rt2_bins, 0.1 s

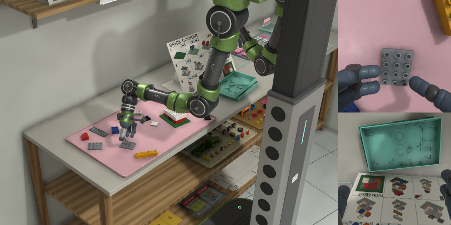R 463 -400 997, 0 0 -100, -9 100 0, 126, tips 0 -75 146, 12 74 147, -12 74 147. L 458 375 813, -1 1 -100, -44 90 2, 35, tips 0 27 129, 12 -26 130, -12 -25 130. Base. Camera -833 1528 2034, 57 -63 -53, -74 -68 1

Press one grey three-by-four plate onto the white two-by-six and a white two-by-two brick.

0 128 128 128 128 128 128 0 128 128 128 128 128 128 128 128 128 128 128 124 128 128 128 184 128 128 128 128 128 128 128 128 128 128 128 128
